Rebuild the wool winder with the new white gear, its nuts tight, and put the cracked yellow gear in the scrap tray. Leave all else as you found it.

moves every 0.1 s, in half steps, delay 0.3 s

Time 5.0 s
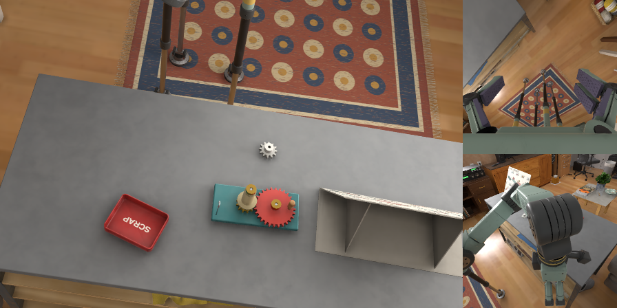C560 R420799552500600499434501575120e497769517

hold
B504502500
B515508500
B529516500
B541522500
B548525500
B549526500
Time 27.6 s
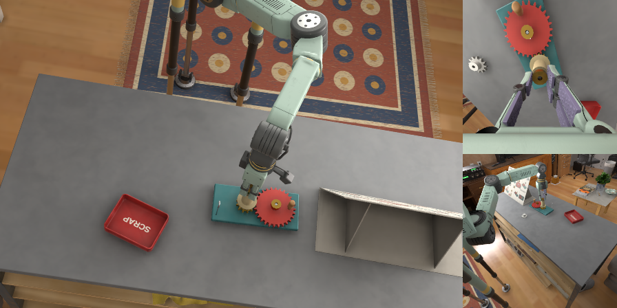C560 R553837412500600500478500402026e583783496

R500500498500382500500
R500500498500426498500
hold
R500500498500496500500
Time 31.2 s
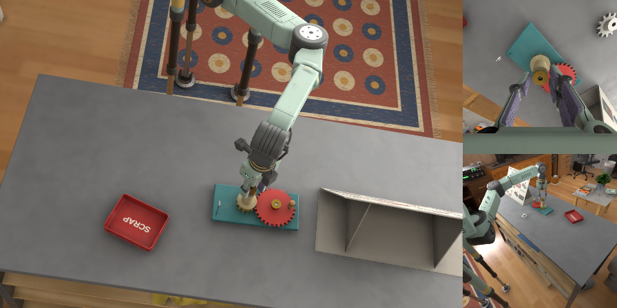C560 R553837411500600500583500556031e585793494

hold
hold
hold
R500500500500492500500
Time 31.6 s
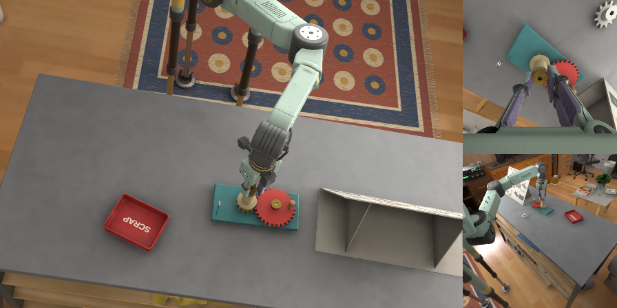C560 R553837411500600500584500554026e585793494

R500500500500450500500
R500500500500404500500
R498500500500382500500
R498500500500378500500
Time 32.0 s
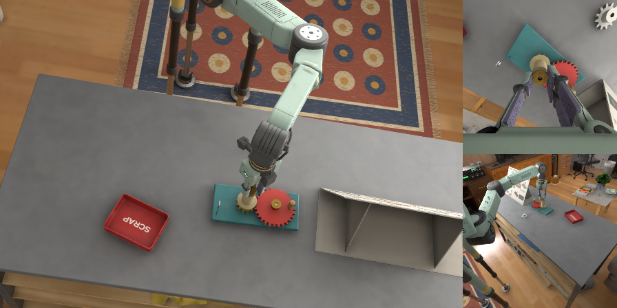C560 R553837411500600500576500565026e585793494

R498500500500374500500
R498500500500376500500
R498500500500376500500
R498500500500378500500
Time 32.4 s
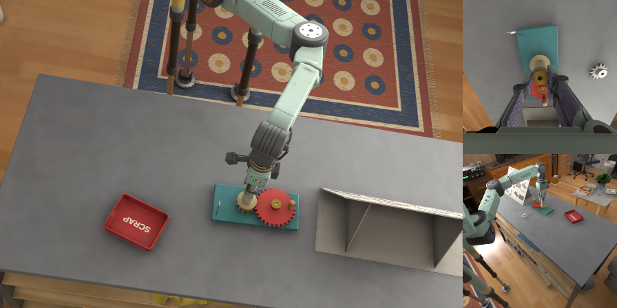C560 R553837411500600500498500600026e585791495

R499500498500376500500
R499500498498374500500
R498500498498378500500
R498500498498378502500
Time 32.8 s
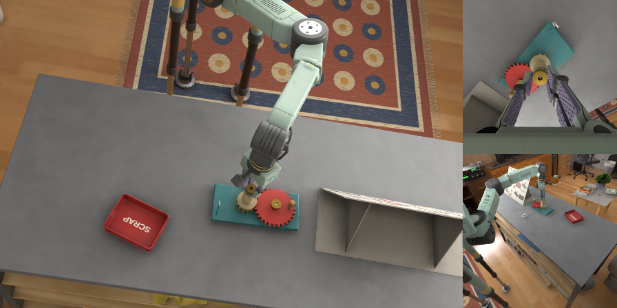C560 R553837412500600501420500561026e584788495

R498500498498374500500
R498500498498376500500e498492500
R499500496498376500500
R499500496498378500500
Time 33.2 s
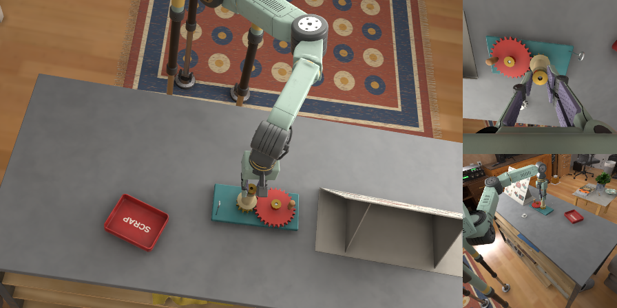C560 R553837412500600500403500476025e584786496

R499500496498378500500
R499500496498376500500
R501500496498374500500
R501500496498374500500
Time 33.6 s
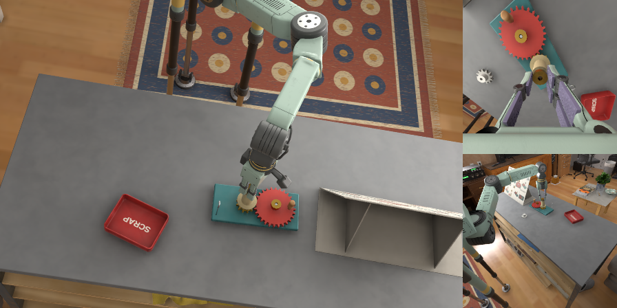C560 R553837412500600500457500410025e583783496

R500500498500374500500
R500500498500382500500
R500500498500424500500
R500500498500470500500
